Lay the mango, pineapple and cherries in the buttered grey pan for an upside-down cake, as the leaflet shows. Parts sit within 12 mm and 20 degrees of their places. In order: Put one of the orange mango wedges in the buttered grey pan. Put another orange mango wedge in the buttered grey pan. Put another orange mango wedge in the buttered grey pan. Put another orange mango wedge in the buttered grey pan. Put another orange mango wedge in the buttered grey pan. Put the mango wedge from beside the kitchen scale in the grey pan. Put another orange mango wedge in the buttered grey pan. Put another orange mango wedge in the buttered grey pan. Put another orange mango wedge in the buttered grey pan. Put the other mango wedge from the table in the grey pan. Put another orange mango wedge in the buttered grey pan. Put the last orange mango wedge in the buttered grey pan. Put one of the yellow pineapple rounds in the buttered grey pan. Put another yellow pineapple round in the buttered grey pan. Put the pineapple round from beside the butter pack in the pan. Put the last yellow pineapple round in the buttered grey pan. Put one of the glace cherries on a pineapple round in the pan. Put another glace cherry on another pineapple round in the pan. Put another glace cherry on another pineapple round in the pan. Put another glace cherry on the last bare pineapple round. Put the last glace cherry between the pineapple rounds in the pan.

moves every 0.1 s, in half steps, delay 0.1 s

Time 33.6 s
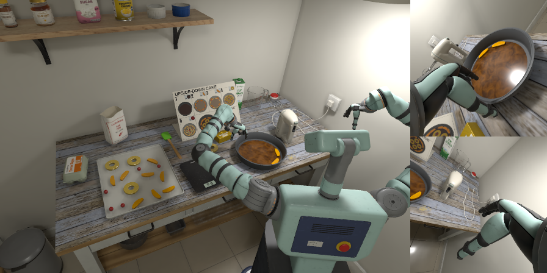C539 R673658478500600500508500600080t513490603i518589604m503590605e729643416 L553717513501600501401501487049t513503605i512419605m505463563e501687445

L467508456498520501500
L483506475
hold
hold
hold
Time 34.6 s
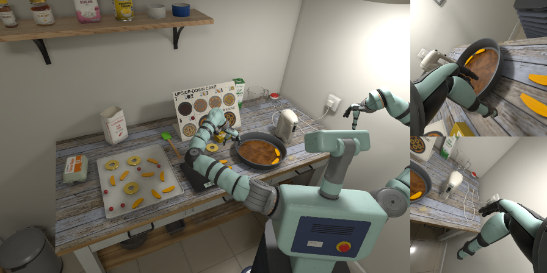C539 R672658478500600499508501600080t513490603i518589604m503590605e727643416 L545719505500600500400500499049t513503605i512419605m505463563e495687440

B492529508
B489538511
L491498496 B487545513
B485552515
B483557517
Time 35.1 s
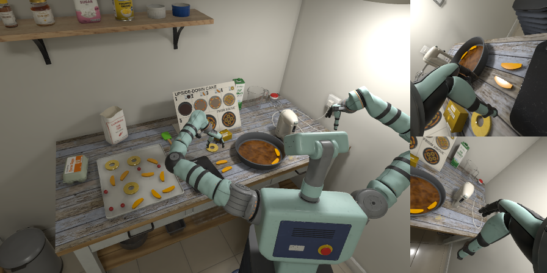C539 R644658475500600500503500600080t513490603i518589604m503590605e702642416 L516719497500600500400500495049t513503605i512419605m505463563e470687430

B482561518
B481563518
B481564518
B481563518
B482560518
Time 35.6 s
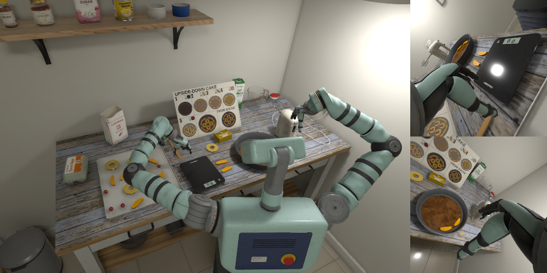C539 R605658470500600500497500600080t513490603i518589604m503590605e671643415 L476719483501600500401501489049t513503605i512419605m505463563e438687416

B484555516
B485549514
B487542512
B490534510
B493525508
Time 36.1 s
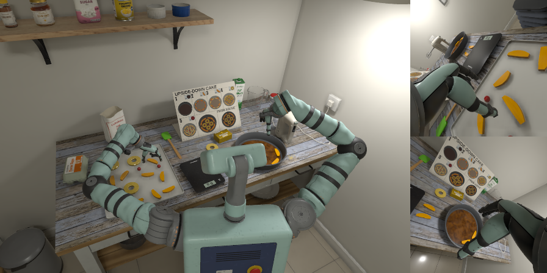C539 R568658462500600500491500600080t513490603i518589604m503590605e635643411 L439719468501600500401501483049t513503605i512419605m505463563e402687397

B496515505
hold
hold
hold
hold
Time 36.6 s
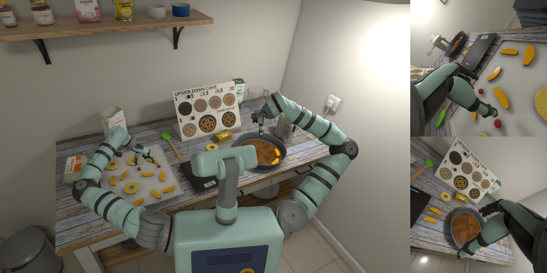C539 R565658462500600499491501600080t513490603i518589604m503590605e630643410 L436719466500600500402500482049t513503605i512419605m505463563e398687394

hold
hold
hold
hold
L504500498
